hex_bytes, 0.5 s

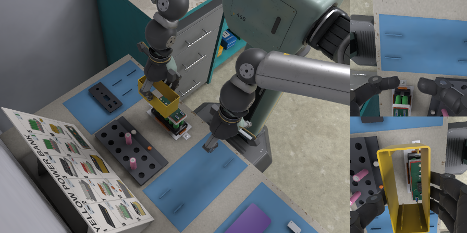R -2 795 575, -1 100 0, 72 0 69, 51, tips 0 -35 145, 23 33 147, 0 33 146, -23 33 147. L 175 811 413, 0 100 1, -73 1 -69, 22, tips 0 21 129, 23 -103 129, 0 -19 131, -23 -103 129. Base. Camera 968, 5 85 52, 100 -6 0

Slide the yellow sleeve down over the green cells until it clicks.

6AA9288E5800800800B6B800800800800800800800800800800800800803805803800800800D31800800800800800800800800800800800800800800800
